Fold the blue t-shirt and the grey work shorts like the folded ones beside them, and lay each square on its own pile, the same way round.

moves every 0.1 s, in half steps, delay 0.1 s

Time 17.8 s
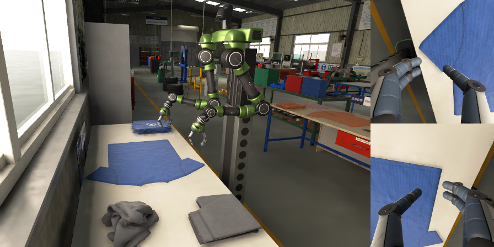C516 R460647743500600500584500554041t500470645i512528647m488528647e561599745 L524645636500600500400500495042t500530646i512471647m488471647e627583651

hold
R502510499 L502512499
R500524500 L503526500
R500542500 L504544499500502500500
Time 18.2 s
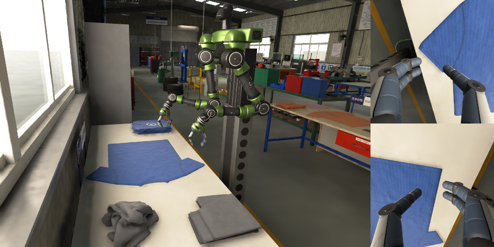C516 R460649743500600500584500554041t500470645i512528647m488528647e561599745 L525647636500600500400500495042t500530646i512471647m488471647e627583651

R500556500 L504560499
R500568500 L506574498500504500500
R500578500 L509584498500504500500
R500584500 L509590498500506500500
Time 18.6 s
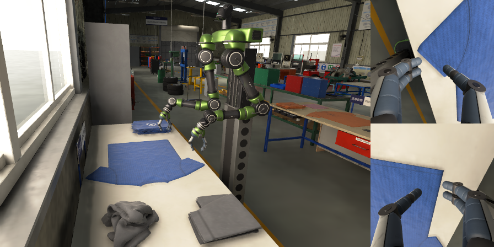C516 R460659743500600500584500554041t500470645i512528647m488528647e561599745 L525657636501600500400501497042t500530646i512471647m488471647e625584652

R500584500 L509592498
R500580500 L509588498500504500500
R500574500 L507580499501504502500
R500562500 L506566498
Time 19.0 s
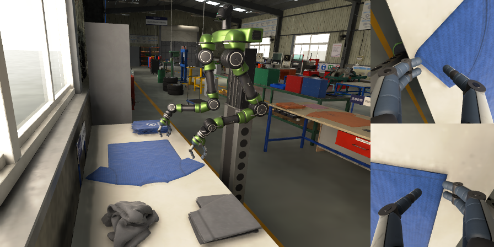C516 R460672743500600500584500554041t500470645i512528647m488528647e559599745 L527671635501600500400501500042t500530646i512471647m488471647e622586654

R503548500 L506552498
R503530500 L503532497498502501500
hold
hold
